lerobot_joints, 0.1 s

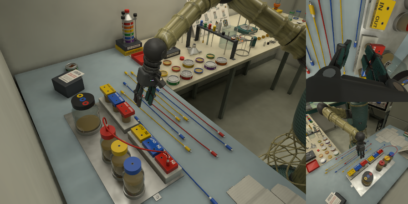R joints 123 29 51 89 112 64 -62, 872 -143 134, 20 0 -98, 92 34 19, 42. Torso joints 524. Camera 929 621 737, -10 -77 -63, -99 12 1
{"j1.pos": 123.3, "j2.pos": 28.9, "j3.pos": 51.2, "j4.pos": 88.7, "j5.pos": 111.8, "j6.pos": 64.0, "j7.pos": -61.8, "grip.pos": 37, "t1.pos": 523.5}

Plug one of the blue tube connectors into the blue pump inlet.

{"j1.pos": 120.2, "j2.pos": 31.2, "j3.pos": 53.3, "j4.pos": 87.7, "j5.pos": 112.6, "j6.pos": 62.8, "j7.pos": -72.3, "grip.pos": 37, "t1.pos": 523.6}
